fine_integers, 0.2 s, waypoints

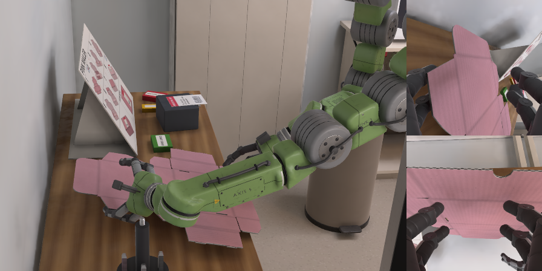R 428 -37 51, 79 0 -62, 0 100 0, 77, tips 18 -47 147, 18 46 147, -18 44 147, -18 -44 147. L 713 97 111, 44 -83 -34, -35 -51 79, 94, tips 18 55 147, 18 -55 147, -18 -54 147, -18 55 146. Base. Camera 726 1344 866, -14 -88 -45, -99 14 3
42813,-3650,5054,21,22385,-11,7684,1830,-4686,14689,1842,4598,14676,-1842,4403,14663,-1842,-4407,14662,71327,9675,11078,19876,-897,7077,9418,1841,5503,14656,1842,-5515,14704,-1842,-5449,14700,-1842,5472,14640,0,0,0

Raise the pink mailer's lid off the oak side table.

47160,-3639,6388,126,20621,-65,7228,1830,-4557,14660,1842,4558,14666,-1842,4559,14657,-1842,-4563,14656,71319,9693,11075,19873,-900,7083,9405,1840,5442,14720,1842,-5515,14604,-1842,-5438,14692,-1842,5482,14646,-2,8,2
